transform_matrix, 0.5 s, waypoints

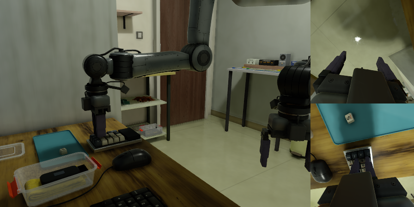R 282 -544 46, 0 0 -100, -71 -70 0, 20. L 321 -10 19, 0 0 -100, 0 -100 0, 94. Base. Camera 910 -208 308, -94 -23 -24, -23 97 -1
right matrix: 0.703 -0.712 0.001 0.282 -0.712 -0.703 -0.003 -0.544 0.002 0.001 -1.000 0.046; gripper: 0.020
left matrix: 1.000 0.000 0.000 0.321 0.000 -1.000 0.000 -0.010 0.000 0.000 -1.000 0.019; gripper: 0.094
base: 0.000 0.000 0.000

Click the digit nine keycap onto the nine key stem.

right matrix: 0.703 -0.711 0.000 0.282 -0.711 -0.703 -0.002 -0.544 0.002 0.001 -1.000 0.048; gripper: 0.000
